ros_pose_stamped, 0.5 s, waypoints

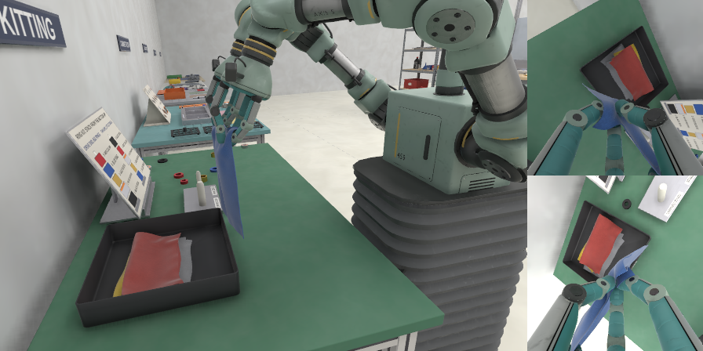R 589 -68 330, 42 -1 -91, -91 1 -42, 1, tips 0 -8 148, 7 6 148, -7 6 148. L 590 95 329, 42 0 -91, 91 -1 42, 0, tips 0 8 148, 6 -6 148, -5 -4 149. Base. Camera 643 695 481, -18 -91 -37, -98 21 -5
right_pose: {position: {x: 0.5892, y: -0.0675, z: 0.3297}, orientation: {x: -0.687, y: 0.694, z: -0.152, w: 0.150}}
right_gripper: {position: 0.0015}
right_thumb: {thumb_x: 0.0000, thumb_y: -0.0078, thumb_z: 0.1478}
right_index: {index_x: 0.0072, index_y: 0.0056, index_z: 0.1479}
right_middle: {middle_x: -0.0068, middle_y: 0.0064, middle_z: 0.1484}
left_pose: {position: {x: 0.5895, y: 0.0953, z: 0.3294}, orientation: {x: 0.694, y: 0.687, z: 0.153, w: 0.154}}
left_gripper: {position: 0.0000}
left_thumb: {thumb_x: 0.0000, thumb_y: 0.0084, thumb_z: 0.1485}
left_index: {index_x: 0.0056, index_y: -0.0057, index_z: 0.1479}
left_middle: {middle_x: -0.0051, middle_y: -0.0043, middle_z: 0.1489}
base: {forward: 0.0000, left: 0.0000, turn_left: 0.000}

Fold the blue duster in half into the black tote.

right_pose: {position: {x: 0.5891, y: -0.0686, z: 0.3296}, orientation: {x: -0.687, y: 0.693, z: -0.155, w: 0.153}}
right_gripper: {position: 0.0174}
right_thumb: {thumb_x: 0.0000, thumb_y: 0.0123, thumb_z: 0.1360}
right_index: {index_x: -0.0159, index_y: -0.0088, index_z: 0.1305}
right_middle: {middle_x: 0.0172, middle_y: -0.0093, middle_z: 0.1299}
left_pose: {position: {x: 0.5888, y: 0.0956, z: 0.3289}, orientation: {x: 0.694, y: 0.686, z: 0.154, w: 0.154}}
left_gripper: {position: 0.0207}
left_thumb: {thumb_x: 0.0000, thumb_y: -0.0128, thumb_z: 0.1364}
left_index: {index_x: -0.0163, index_y: 0.0098, index_z: 0.1305}
left_middle: {middle_x: 0.0203, middle_y: 0.0118, middle_z: 0.1297}
